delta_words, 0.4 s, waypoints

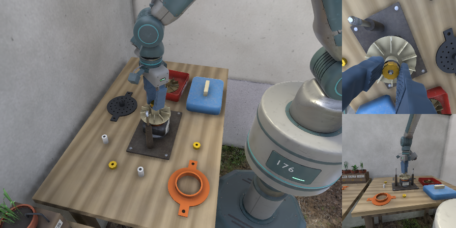R -60 480 564, -3 100 4, -57 -5 82, 26. Base. Camera 620, 0 69 72, 100 0 0

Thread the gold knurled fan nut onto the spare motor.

R right 4 away 2 cw 20 close 26 B500500500
